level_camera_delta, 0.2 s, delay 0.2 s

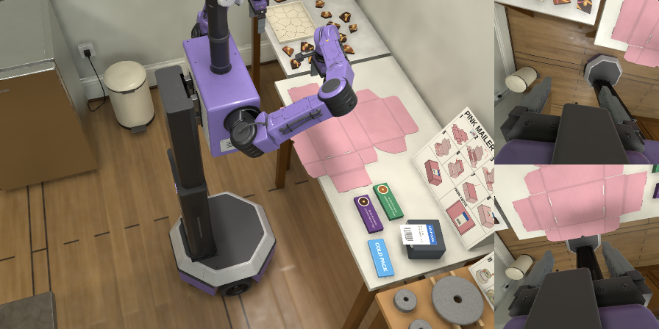R 259 1327 1312, 0 100 0, 30 0 -95, 94. L 32 1329 1658, 0 100 0, 30 0 -95, 94. Base. Camera 1626, 0 82 58, 100 1 0

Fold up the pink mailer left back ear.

R499499502500500500500 L498500501500500500500 B501500490
